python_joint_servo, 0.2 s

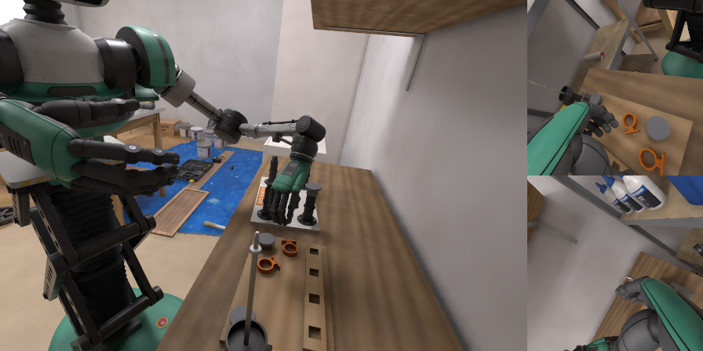R joints 17 16 -4 134 51 -71 94, 459 -52 410, 17 99 -3, 91 -17 -39, 96, tips 15 -12 123, 21 106 124, 4 106 125, -13 107 122, -28 104 102. L joints 35 43 -20 87 77 -94 -82, 492 288 149, 17 12 -98, 11 98 14, 64, tips 15 -7 124, 21 -86 125, 4 -86 125, -13 -86 122, -27 -89 109. Torso joints 316. Base. Camera 748 -215 503, -51 75 -42, 80 59 9
right.servo_j([0.302, 0.276, -0.068, 2.336, 0.882, -1.240, 1.648])
right.gripper.move(0.096)
right.move_thumb(0.015, -0.012, 0.123)
right.move_index(0.021, 0.106, 0.124)
right.move_middle(0.004, 0.106, 0.125)
right.move_ring(-0.013, 0.107, 0.122)
right.move_little(-0.028, 0.104, 0.102)
left.servo_j([0.618, 0.755, -0.347, 1.516, 1.346, -1.636, -1.438])
left.gripper.move(0.064)
left.move_thumb(0.015, -0.007, 0.124)
left.move_index(0.021, -0.086, 0.125)
left.move_middle(0.004, -0.086, 0.125)
left.move_ring(-0.013, -0.086, 0.122)
left.move_little(-0.027, -0.089, 0.109)
torso.move(0.316)
base.move(0.000, 0.000, 0.000)

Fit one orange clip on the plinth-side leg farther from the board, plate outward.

right.servo_j([0.302, 0.276, -0.067, 2.336, 0.883, -1.240, 1.647])
left.servo_j([0.745, 0.626, -0.472, 1.323, 1.353, -1.738, -1.581])
left.move_thumb(0.015, -0.008, 0.124)
left.move_ring(-0.013, -0.087, 0.122)
left.move_little(-0.027, -0.088, 0.109)
